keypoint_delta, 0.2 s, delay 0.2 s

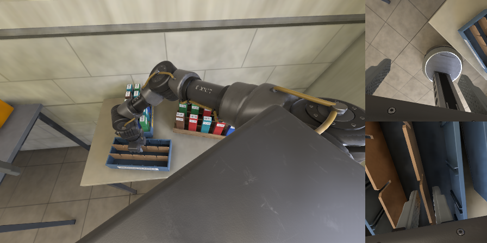R -229 734 298, 0 100 0, 5 0 100, 22. L -488 378 56, 0 100 0, 82 0 57, 110. Base. Head -35 57. Camera 1615, 0 84 54, 100 0 0

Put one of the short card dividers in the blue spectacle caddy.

R500482500 L500500500
